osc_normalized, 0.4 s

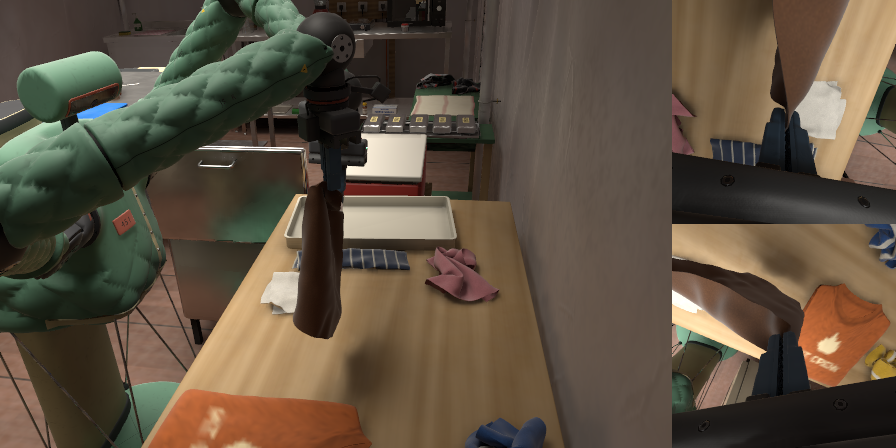R 704 -368 411, 0 0 -100, 58 -82 0, 2. L 687 -156 285, -5 -16 -99, -99 9 4, 2. Base. Camera 799 -1165 746, -10 88 -46, 99 9 -4

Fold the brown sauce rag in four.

[-0.120, -0.080, -0.214, -0.005, 0.004, -0.299, 1.00, -0.065, 0.042, 0.094, 0.315, -0.035, 0.056, 1.00, 0.000, 0.000, 0.000]
